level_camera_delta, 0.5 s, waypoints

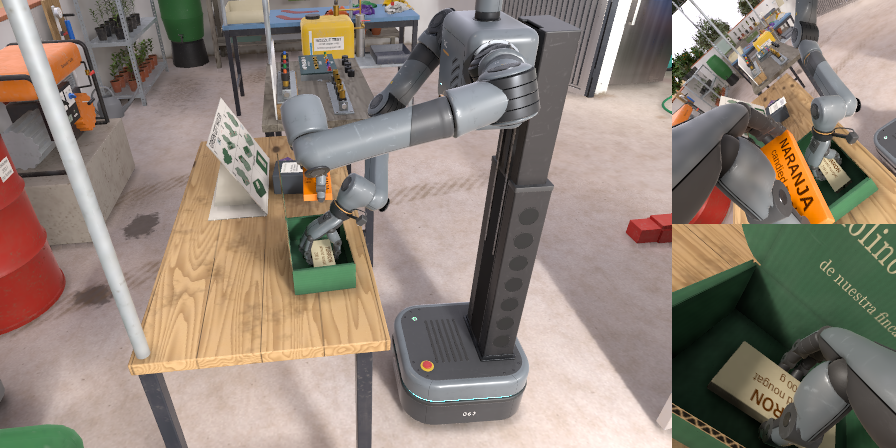R -66 831 1091, 0 100 0, -99 0 -16, 54, tips 17 9 124, 27 80 125, 6 81 125, -16 81 121. L -50 487 913, 1 99 12, 6 11 -99, 96, tips 17 19 119, 29 -105 124, 6 -103 125, -18 -103 122. Base. Camera 1655, -2 55 83, 100 3 0

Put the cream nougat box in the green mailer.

R499508500500500500485t502525497i499483497m500495498r500498499 L501499500500499500495t500483504i499517504m499504500r499504501 B500500500
